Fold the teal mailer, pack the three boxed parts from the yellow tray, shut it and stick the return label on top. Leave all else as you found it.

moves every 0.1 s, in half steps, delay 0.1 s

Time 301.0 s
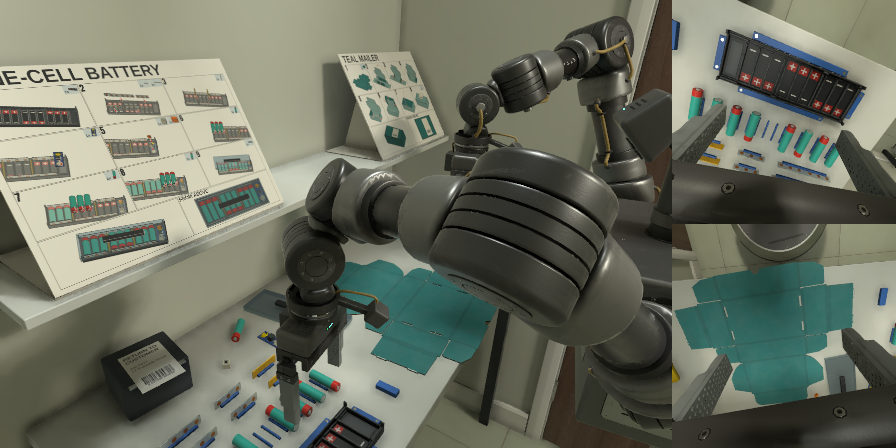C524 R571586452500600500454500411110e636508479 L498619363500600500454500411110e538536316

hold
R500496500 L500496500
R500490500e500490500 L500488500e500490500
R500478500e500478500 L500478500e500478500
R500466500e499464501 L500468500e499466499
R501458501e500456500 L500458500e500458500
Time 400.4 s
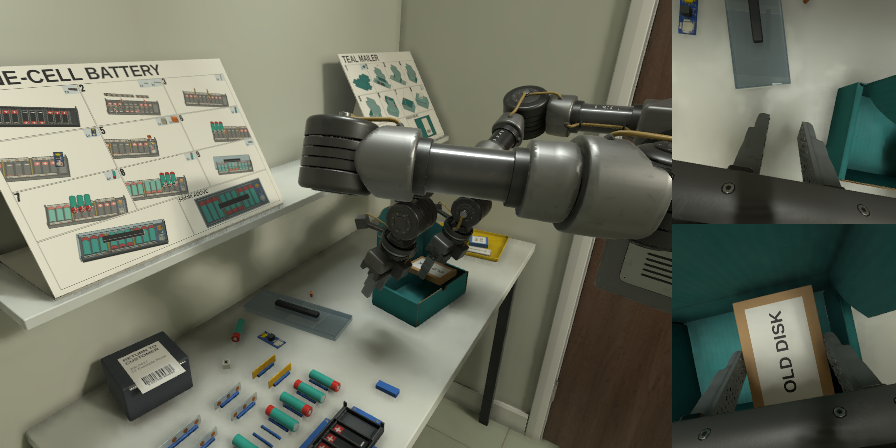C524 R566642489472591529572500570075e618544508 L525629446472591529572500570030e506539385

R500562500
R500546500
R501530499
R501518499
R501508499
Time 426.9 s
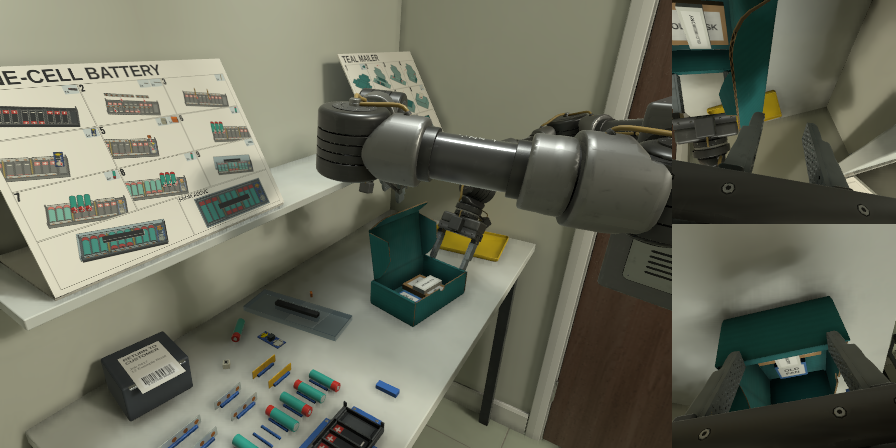C524 R580642500464587466568500427083e662562537 L542593499519577560438462568039e510537396

L545542540
L559542483494500495500
L577546435488500487500
L576558418485500484500
L564568428485500487500e490538481
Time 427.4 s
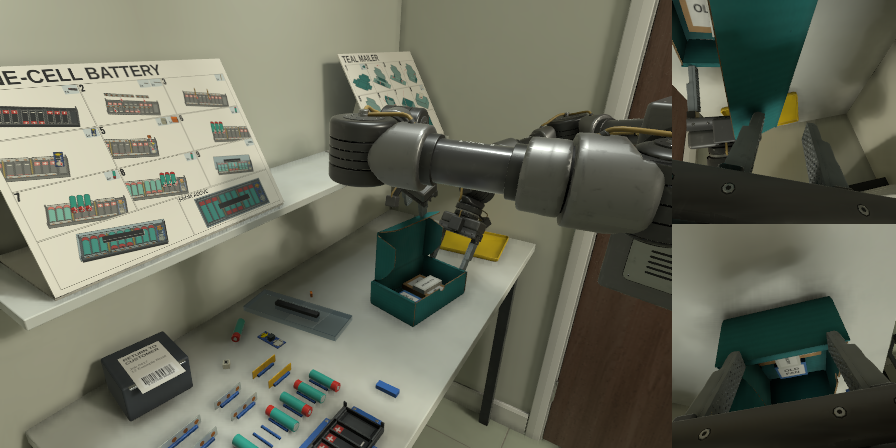C524 R580642500464587466568500427083e662562537 L558603497523580556436470570039e514542405

L549574445494500495500e493540483
L533570460503502503500
L517548478
hold
L495510503499500501500
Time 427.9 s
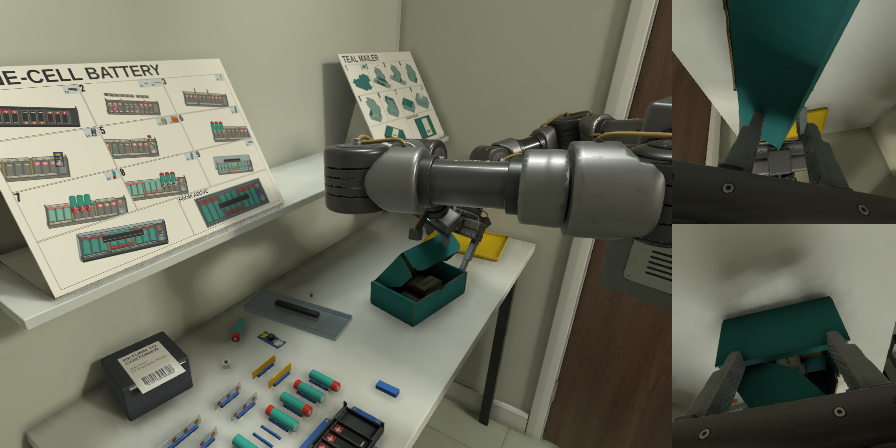C524 R580642500464587467568500427083e662562537 L569616486525580554435473571039e513552401

hold
hold
L499530499510500509500
L504552493520500520500
L507564490521500522500
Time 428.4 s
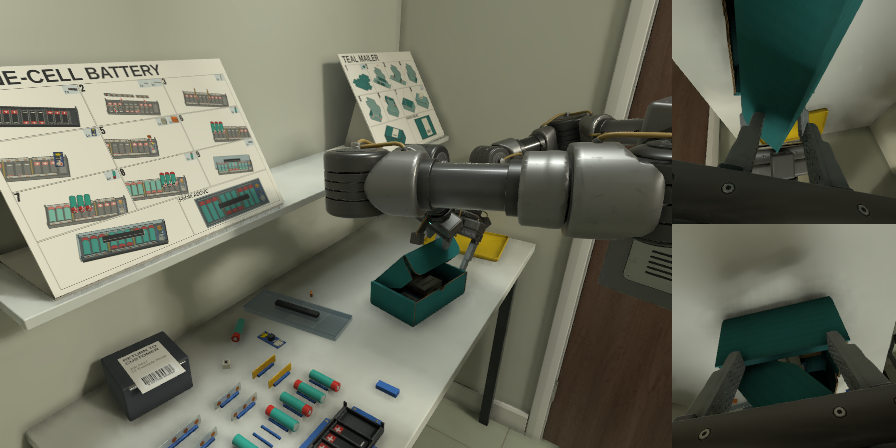C524 R580642500464587466568500427083e662562537 L570619485522579557437467570039e513553401

L505562491517500517500
L501558493509498508500
L498550496501498501500
L497542497497498497500
L500534497494500497516
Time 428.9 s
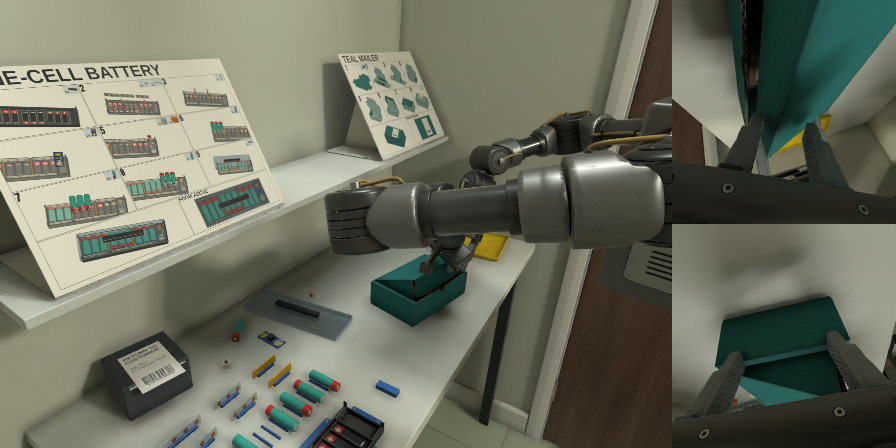C524 R580642500464587467568500427083e662562537 L573632482516575564439457567040e514567397

L507524490494500497500
L513516482496500496500
L513520482493500493500e500502500
L507526490491500492500
L503534497
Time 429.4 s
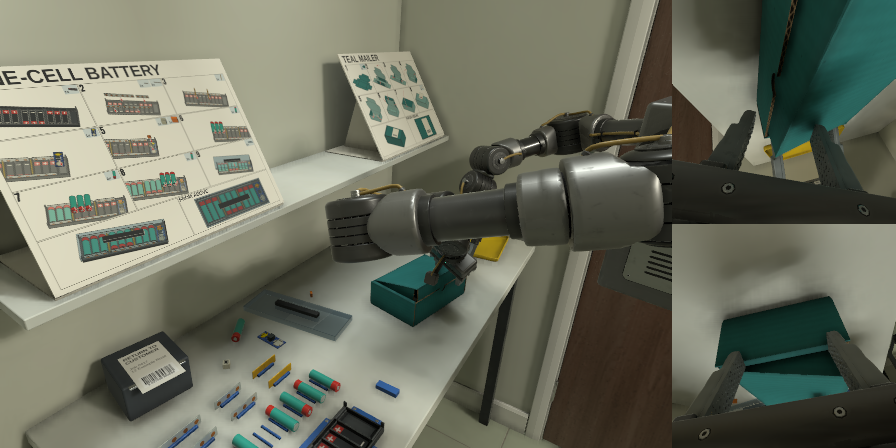C524 R580642500464587466568500427083e662562537 L576637478520578560438463569056e514570396

L500538500
L499536501
L497528503499500499500
L497518503
hold
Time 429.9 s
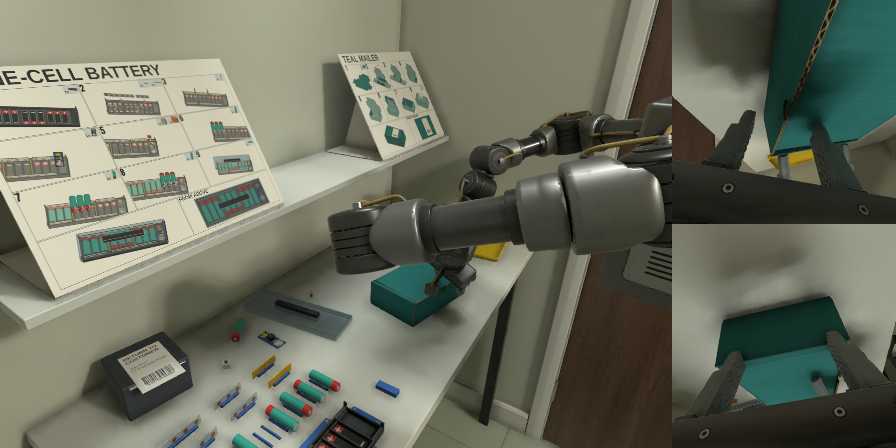C524 R580642500464587467568500427083e662562537 L577643477521578559437464569056e515574395

hold
R506506503501498499500 L492494500499500499500
R506480505500500500460 L489474498500500500500
R503460508503500500460 L486456495
R499446510510500501460e499454507 L485446487500500500466
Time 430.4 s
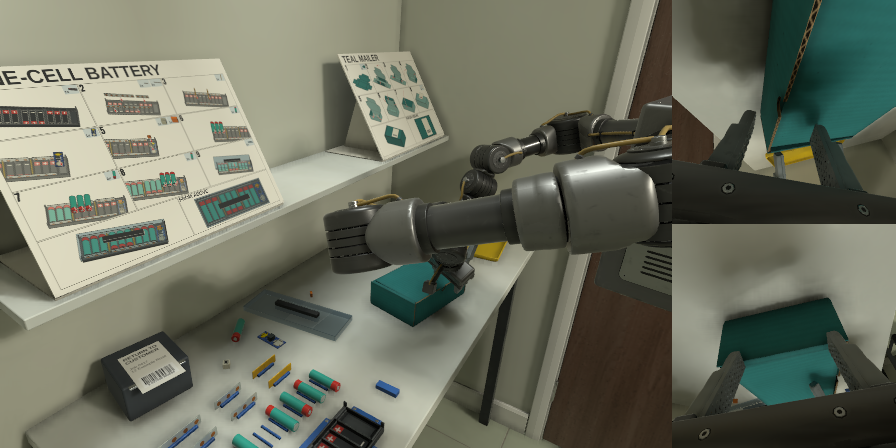C524 R580640501464587466568500427083e663561537 L575640477520578560437464569056e515574394

R493454510520502499460 L469432472501500501500
R481464512528504498460 L447426458503498505500e467434449
R470472513534504498460 L420448445505496510500e466450418
R468474515537504498461 L406480434506496511500e470474390
R474478511531504498500 L398498428506496514500
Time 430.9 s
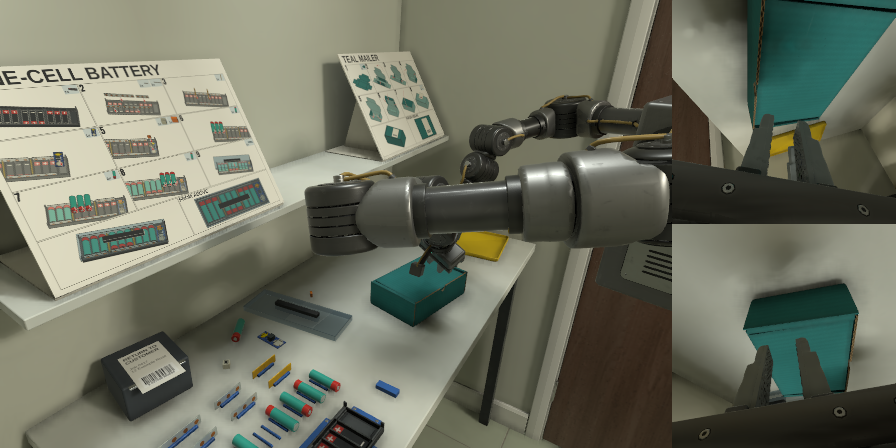C524 R577630504464592486566515427018e658551537 L562626468516577562438459567022e508561384

R481482507523502499500 L398500428508496515500
R490490505 L397500429508494515500
L398500431508494515500
L398500431508494515500
L397500429511494515500e520484381
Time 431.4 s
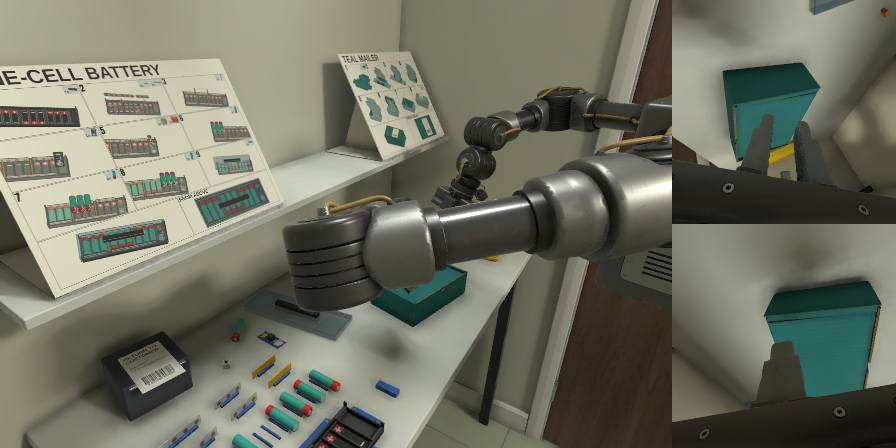C524 R573626506465594499566524428000e650545534 L536625450503574567441447561022e505559352

L397502426511494515500e526484389
L395500428509494516500
L398500431508496515500
R501502501 L397500429508496515500
L397500429508494515500
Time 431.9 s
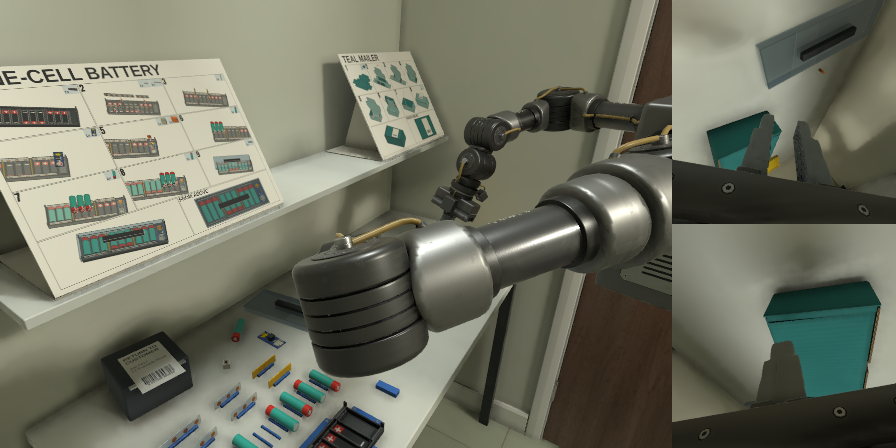C524 R573626506465594499566524428000e650545534 L510625432491568573446435554022e511556325

L397500429508494515500
L397500429509494514500
L395500428509494514500
L395500428508494515500
L397500429509494516500
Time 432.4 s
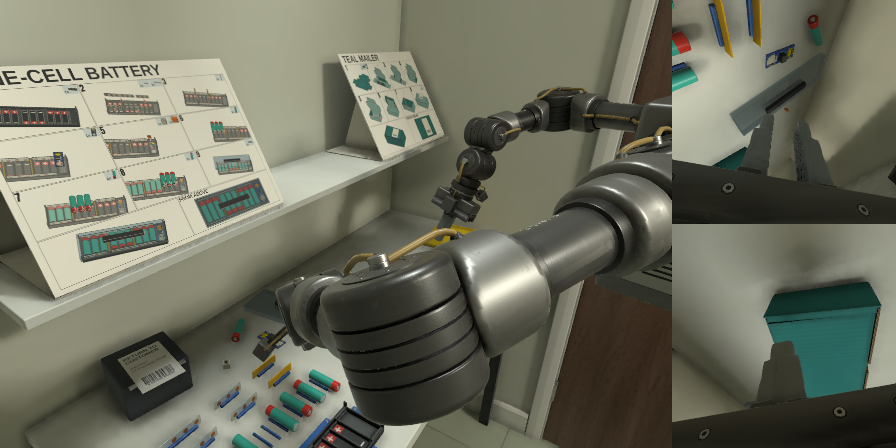C524 R573626506465594499566524428000e650545534 L484625414479560577452425546022e518552310

L398500431509494516500
L397500429508494515500
L395500428508494515500
L397500429508494515500
L397500429508494515500
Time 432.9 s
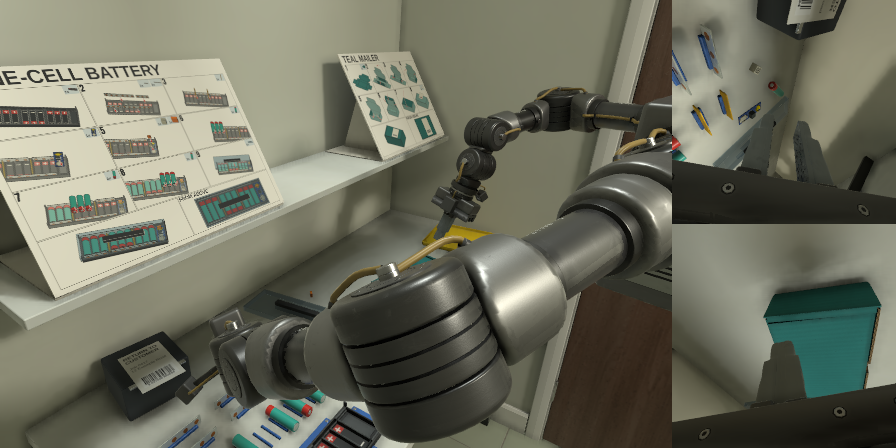C524 R573627506465594499566524428000e650545534 L457625397468551580461416538022e520552307

L400500432508494515500e483520528
L416500444508494512500e485526529
L437496460506496511500e489524525
L469500478
hold
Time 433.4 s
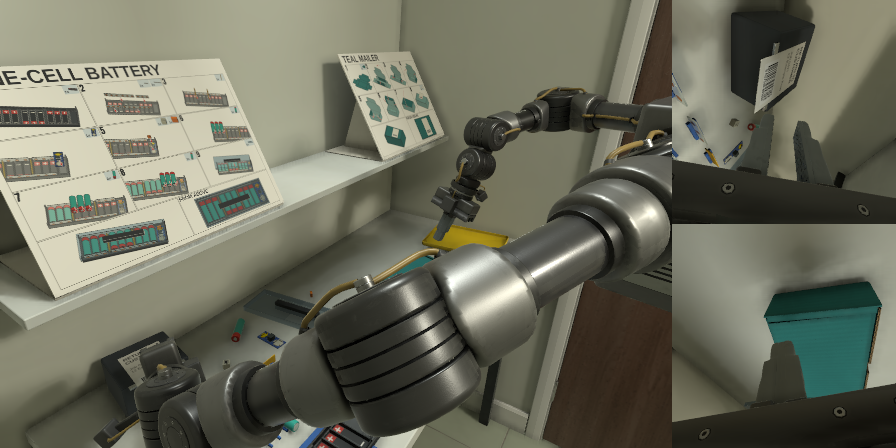C524 R573626506465594499566524428000e650545534 L437625383461542582469410531022e517558313

hold
hold
hold
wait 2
L503498497
L505496497
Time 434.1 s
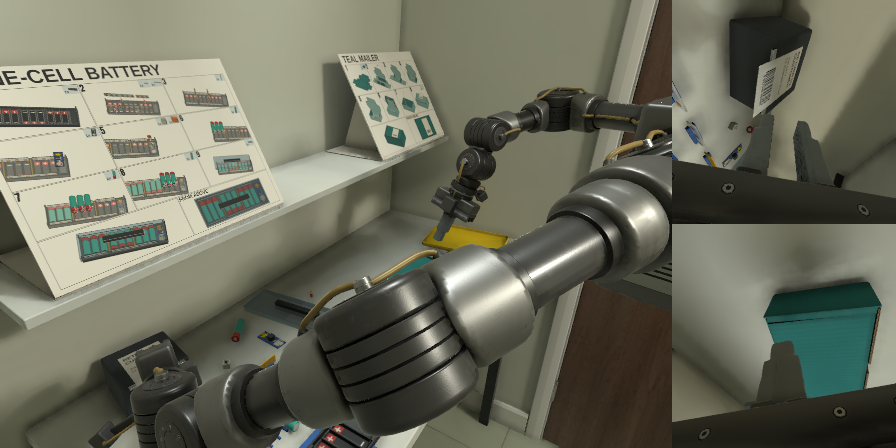C524 R573627506465594499566524428000e650545534 L436625382460542582469410531022e517559313

hold
hold
hold
L497518503501500501500
L495536506504500504500
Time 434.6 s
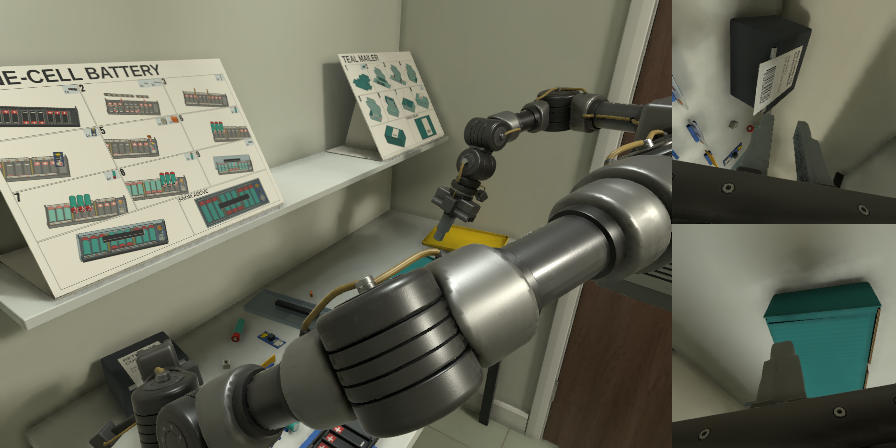C524 R573627506465594499566524428000e650545534 L437625382460542582469410531022e517558312

L493554510506500505500
L491558513506500505500
L486548525504500504500
L482534535504500504500
L481516539
